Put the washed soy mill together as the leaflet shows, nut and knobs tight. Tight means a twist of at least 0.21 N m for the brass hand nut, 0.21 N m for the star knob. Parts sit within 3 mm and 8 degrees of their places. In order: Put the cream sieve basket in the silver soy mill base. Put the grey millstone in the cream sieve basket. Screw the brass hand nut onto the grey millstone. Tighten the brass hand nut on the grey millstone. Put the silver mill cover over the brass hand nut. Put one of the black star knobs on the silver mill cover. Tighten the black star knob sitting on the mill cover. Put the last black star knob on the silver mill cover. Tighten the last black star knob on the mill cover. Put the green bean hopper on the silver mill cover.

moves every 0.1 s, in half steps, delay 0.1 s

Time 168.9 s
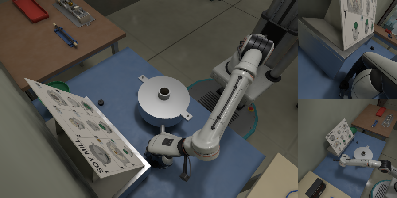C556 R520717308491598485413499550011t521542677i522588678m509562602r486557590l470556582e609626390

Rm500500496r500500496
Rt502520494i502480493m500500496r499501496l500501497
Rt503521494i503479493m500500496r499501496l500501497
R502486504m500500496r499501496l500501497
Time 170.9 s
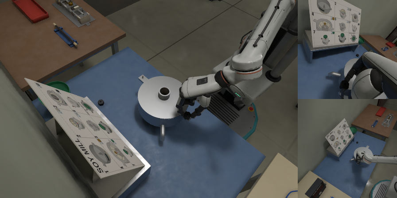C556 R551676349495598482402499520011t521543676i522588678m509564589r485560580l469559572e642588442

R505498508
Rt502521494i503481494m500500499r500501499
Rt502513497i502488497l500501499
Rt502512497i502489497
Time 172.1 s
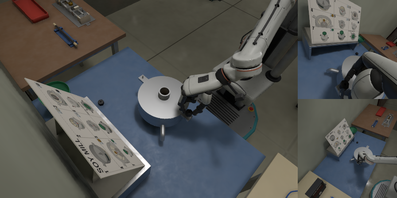C556 R553678352496598483402500519012t522543676i522589678m509564588r486561579l468560572e644587444

R500512502
R500510502
R500508502
R500508502
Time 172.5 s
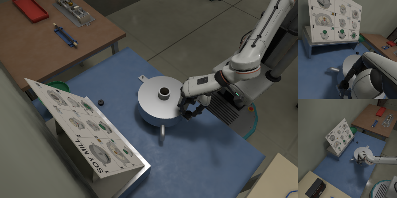C556 R553681352496598483402500519012t522542676i522589678m509564588r486561579l468560572e643587443

hold
Rt501515496i501487496m500500501l501499501
Rt501518495i502484495
Rt502521494i503481494
Rt501516496i502486496
R500500504500496500500t500504499i500496499
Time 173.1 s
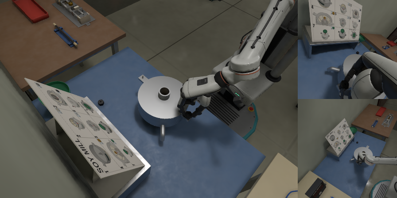C556 R553682351496598483402500519012t522542676i522588678m510564589r486561579l469559572e643587443

R500500504500494500500t500499500i500501500l500501500
R500500504500496500500t500498500i500502500
Rt500498500i500502500
Rt500498500i500502500m500500499
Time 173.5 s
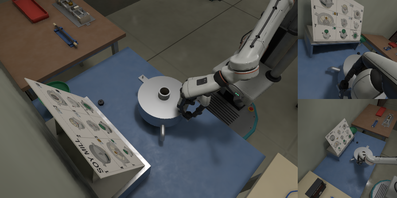C556 R553682352497599483401499516015t522540677i522590678m510564589r486561579l468560572e643587444

Rt500496500i500504500l500499500
Rt500497500
Rt500499500i500503500m500498507r500498506l501498504
R500498500502500500500m500497510r500498505l502497507
R500498498506500498500m499498511r500497510l501498505
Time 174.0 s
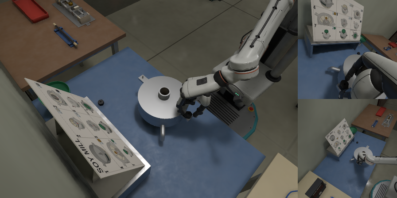C556 R553682352497598483401499516021t522537677i522594678m510563590r486561580l468559573e643587444

R500498496512502497500i499501500m499500505r500499506l502497505
R500498496516504497500m500500503r500500505l501498504
R500496494518504497500m500500503r500500503l501498504
R500498496516502497500r500500503l501500503
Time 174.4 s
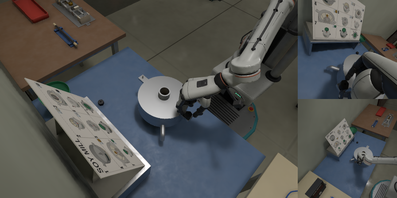C556 R553682351498600493402499518020t522537677i521596678m509561600r486558590l470555581e640588438

R500498498512502497500m500500503
Rt499500500m500501503r500499502l500501502
R500498500i500499500
Rm500501502r500499501
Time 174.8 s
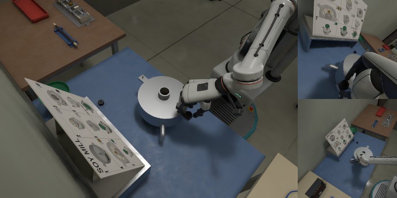C556 R553682351500600500402500519020t522537677i521596678m509561603r486558593l470555583e638589435

hold
Rt500503500i500497500
Rt500505500i500495500
Ri500495500
Rt500504500i500494500
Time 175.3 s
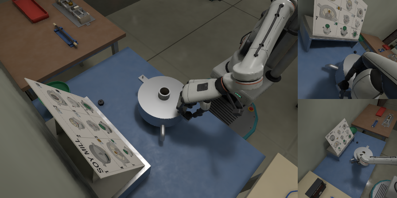C556 R553682351500600500402500519015t521541677i522593678m509561605r486557594l469555584e638589434

Rt500499500i500494500
Rt500500499i500499500
Rt501506498i501494498m499500499r500500499l501500499
Rt501513497i502489496m500500496r500500496l501501496
Rt501516496i502485495m500500495
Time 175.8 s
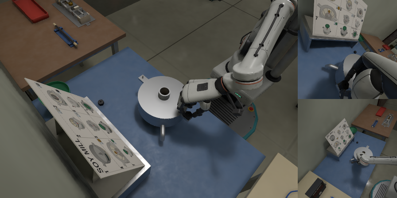C556 R553682351500600500402500519012t521542676i522589678m509562604r486557593l470555584e638589435

Ri502486496m500500495r500500496l501501496
Rm500500495r500500496l501501497
Rt501514497m500500496r500501496l501501497
Rm500500496r500501496l500501497
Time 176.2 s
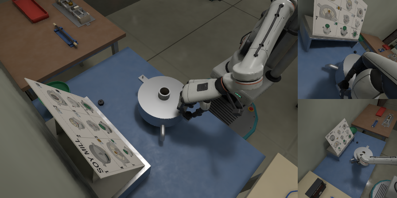C556 R553682351500600500402500519011t521543676i522589678m509562598r486557587l470557579e638589434

Rm500500496r500501496l500501497
hold
Rm500500496r500501496l500501497
hold
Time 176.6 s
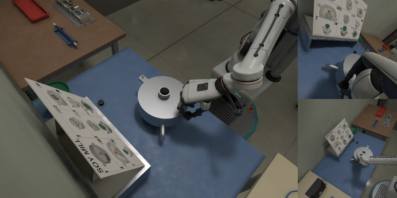C556 R553682351500600500402500519011t521543676i522589678m509562593r486558583l470558575e638589434

Rm500501497r499501497l500501497
hold
Rm500502498r499502499
hold
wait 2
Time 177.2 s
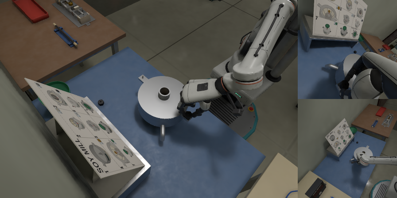C556 R553682351500600500402500519012t521543676i522589678m510564589r485560580l469559572e638589434

Rt501508498i501492498m500500502r500499501l500500501
Rt500496500i500504500m500499503r500499503l500499502
Rt498495500i502505500m500499504r500499504l501499503
Rt491497500i508502500m500500504l501499503
Rt484503500i515497500m500500503r500500503l501500503
Rt482509500i517492500m500500503
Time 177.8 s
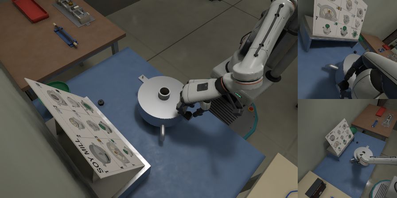C556 R553681351500600500402500519018t516539676i527593678m510564594r486559584l469558576e638589434

Rt488510500i512491500r500499502l501500502
Rt498511500i502490499m500500502r500499502
Rt508514499i495486497
Rt512515498i492485495m500500502
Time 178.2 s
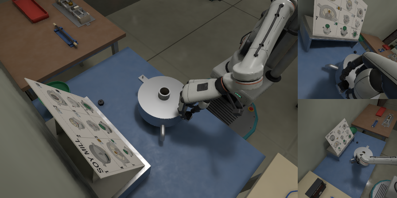C556 R553682351500600500402500519001t502551676i541582678m510563596r486558587l469558578e638589435

Rt513508499i493489496r500500501l500500501
hold
Rt514508498i493489495
Rt514509497i493489495r500500501
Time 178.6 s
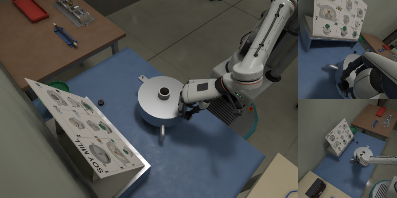C556 R553681351500600500402500519002t506550677i537583678m510563598r486558588l469558579e638589435

Rt515510497i492488495
Rt515512496i492488495
Rt515514496i493487495m500500501
Rt513515495i494486495
